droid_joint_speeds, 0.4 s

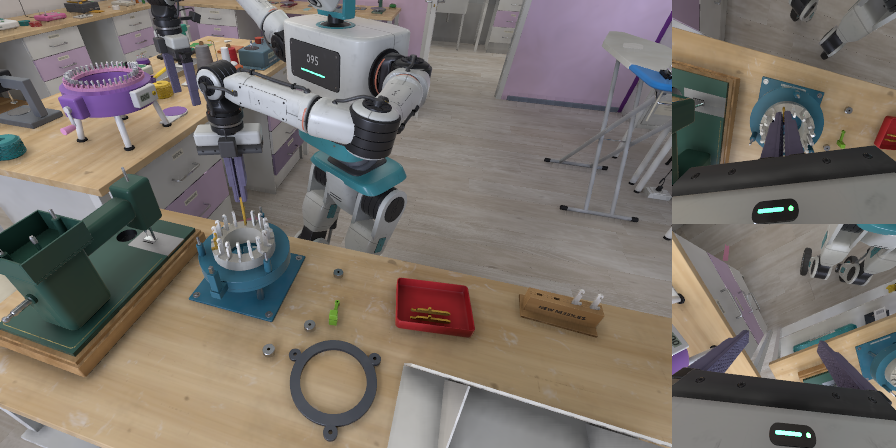R joints -16 126 25 114 -56 82 -146, 375 -333 303, 0 0 -100, 0 100 0, 128. L joints 92 31 -83 97 93 -98 122, 462 118 213, 0 0 -100, -82 58 0, 4. Torso joints 373. Base. Camera 744 759 685, -52 -57 -64, -75 66 2

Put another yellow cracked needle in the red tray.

[0.00, 0.01, 0.01, 0.00, 0.01, 0.01, 0.00, 0.00, 0.47, 0.40, -0.03, 0.25, 0.44, -0.19, 0.39, 1.00, -0.003, 0.000, 0.000, 0.000]
